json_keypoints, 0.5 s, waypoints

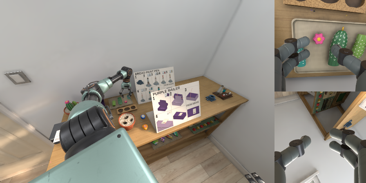R 538 -167 119, 76 33 -57, -3 88 47, 29, tips 0 -24 146, 12 23 146, -12 22 146. L 377 651 86, -15 -6 -99, -97 22 13, 34, tips 0 26 145, 12 -25 147, -12 -25 147. Base. Head 55 39. Camera 102 73 649, 44 64 -63, 82 -57 0
{"right": {"points": [447.6, -206.1, 186.7, 539.2, -188.6, 107.3, 537.5, -145.1, 130.2], "thumb": [0.0, -23.8, 145.7], "index": [11.5, 22.7, 146.3], "middle": [-11.5, 22.3, 146.4]}, "left": {"points": [395.3, 658.4, 204.6, 351.2, 656.6, 89.8, 403.1, 644.6, 82.7], "thumb": [0.0, 26.1, 145.5], "index": [11.5, -24.7, 146.7], "middle": [-11.5, -24.7, 146.7]}, "base": [0.0, 0.0, 0.000], "head": [0.962, 0.677]}

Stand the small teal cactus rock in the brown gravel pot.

{"right": {"points": [447.7, -206.5, 186.6, 539.3, -188.9, 107.1, 537.6, -145.4, 130.0], "thumb": [0.0, -24.1, 145.9], "index": [11.5, 23.1, 146.7], "middle": [-11.5, 22.1, 146.7]}, "left": {"points": [419.7, 694.3, 196.7, 390.8, 699.3, 77.2, 443.6, 687.1, 76.2], "thumb": [0.0, 26.5, 146.0], "index": [11.5, -25.0, 146.8], "middle": [-11.5, -25.0, 146.8]}}
